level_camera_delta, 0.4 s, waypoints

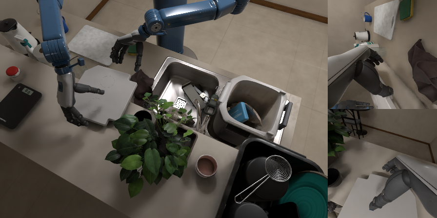R -345 801 386, 43 90 -2, -42 18 -89, 136, tips 22 -16 175, 30 146 178, 6 149 178, -18 150 173, -40 148 145. L -218 866 678, -29 70 -65, 79 -21 -58, 110, tips 21 0 177, 30 -132 178, 5 -132 178, -18 -133 173, -39 -135 152. Camera 1242, -2 91 42, 100 2 0

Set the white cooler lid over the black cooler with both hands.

R502534522500489500500t500500500i500503499m500500500r500500500 L458508485499489500499t500500500i500500500m500500500r500500500l500500500
